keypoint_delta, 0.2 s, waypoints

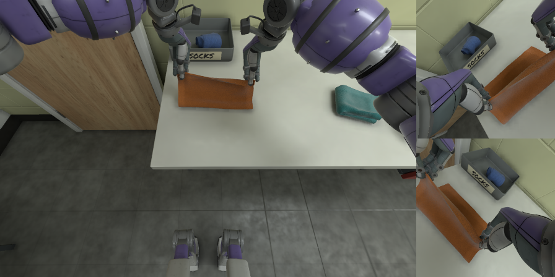R 132 367 408, 6 94 -34, -16 35 92, 0, tips 15 37 125, 22 51 126, 5 50 125, -12 47 121. L -81 360 426, -7 93 -36, -18 -37 -91, 0, tips 16 -36 125, 22 -52 126, 2 -48 125, -12 -47 122. Base. Head 0 62. Camera 1252, 0 88 47, 100 0 0

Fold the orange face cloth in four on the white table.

R498518517504493486504495486t506543475i496474486m499488494r500500500 L502523516496493488496495488t505458477i496528486m504512493r500499500 B500500500 E500497
